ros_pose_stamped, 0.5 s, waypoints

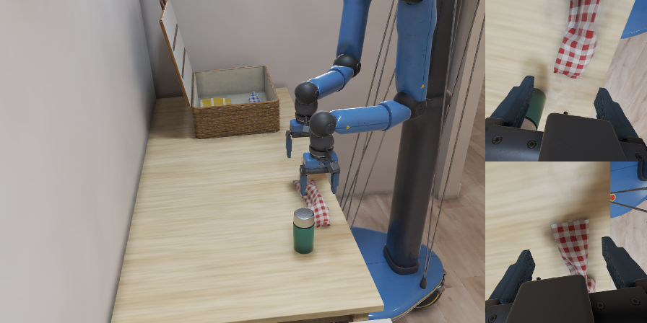R 342 82 126, 4 -1 -100, -100 1 -4, 94. L 346 313 127, 3 -1 -100, -100 1 -3, 84. Base. Camera 640 1425 926, -5 -85 -52, -99 10 -6
right_pose: {position: {x: 0.3415, y: 0.0819, z: 0.1264}, orientation: {x: -0.703, y: 0.710, z: -0.015, w: 0.010}}
right_gripper: {position: 0.0936}
left_pose: {position: {x: 0.3457, y: 0.3127, z: 0.1273}, orientation: {x: -0.704, y: 0.711, z: -0.012, w: 0.008}}
left_gripper: {position: 0.0845}
base: {forward: 0.0000, left: 0.0000, turn_left: 0.000}

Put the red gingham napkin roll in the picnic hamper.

right_pose: {position: {x: 0.3370, y: 0.0953, z: 0.0092}, orientation: {x: -0.706, y: 0.708, z: -0.001, w: 0.000}}
left_pose: {position: {x: 0.3414, y: 0.3246, z: 0.0103}, orientation: {x: -0.706, y: 0.708, z: 0.000, w: 0.000}}
base: {forward: 0.0001, left: 0.0001, turn_left: 0.000}
